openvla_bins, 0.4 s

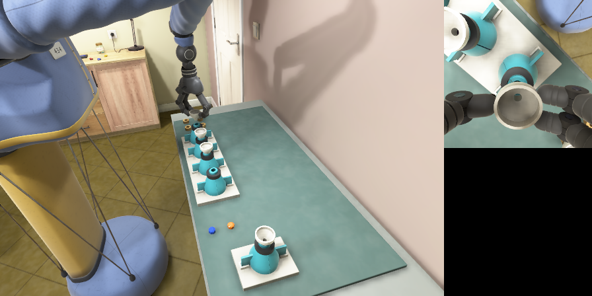R -115 -142 1104, 7 82 57, -81 -29 51, 39, tips 0 -33 158, 15 29 160, -15 27 160. Base. Camera 668, -6 -82 -58

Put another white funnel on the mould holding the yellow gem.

129 131 130 128 127 129 40 128 127 129 128 128 127 128 128 128 128 128 128
